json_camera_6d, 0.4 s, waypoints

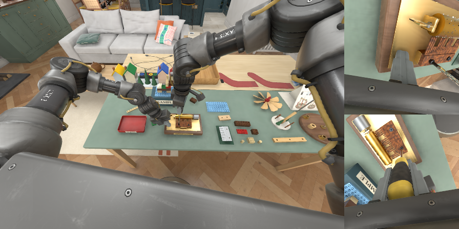R 41 -26 581, 0 58 81, -31 77 -55, 29. L -21 63 714, 48 52 70, 88 -26 -41, 0. Base. Head 10 54. Camera 671, 0 -58 -81
{"right": {"position": [0.041, -0.026, 0.581], "rotation": [0.952, 0.247, -0.179, -0.305, 0.774, -0.554], "gripper": 0.029}, "left": {"position": [-0.021, 0.063, 0.714], "rotation": [0.029, -0.812, 0.583, 0.875, -0.261, -0.407], "gripper": 0.000}, "base": [0.000, 0.000, 0.000], "head": [0.175, 0.950]}

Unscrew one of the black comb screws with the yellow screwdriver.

{"right": {"position": [0.041, -0.027, 0.580], "rotation": [0.873, -0.397, 0.283, 0.487, 0.711, -0.507], "gripper": 0.000}, "left": {"position": [-0.021, 0.067, 0.720], "rotation": [0.029, -0.810, 0.585, 0.878, -0.260, -0.402], "gripper": 0.000}, "base": [0.000, 0.000, 0.000], "head": [0.172, 0.949]}
